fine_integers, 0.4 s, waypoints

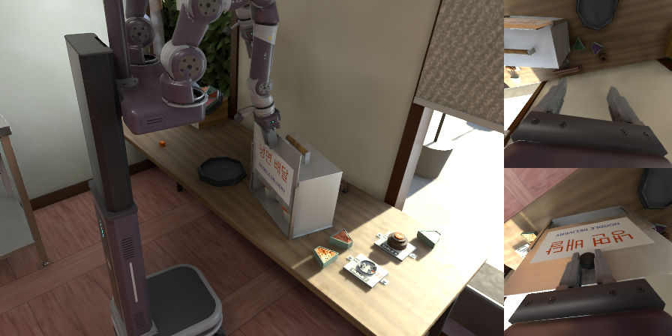R 354 -225 313, 25 -3 -97, 12 99 0, 26. L 470 77 510, 24 -6 -97, 26 97 0, 75. Base. Camera -351 -1175 946, 47 71 -53, 85 -53 5
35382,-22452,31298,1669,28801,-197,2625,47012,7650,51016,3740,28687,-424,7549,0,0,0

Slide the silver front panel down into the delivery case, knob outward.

35247,-22396,23902,1654,28859,-158,1645,46995,7665,51006,3672,28727,-449,7549,51,-10,-2
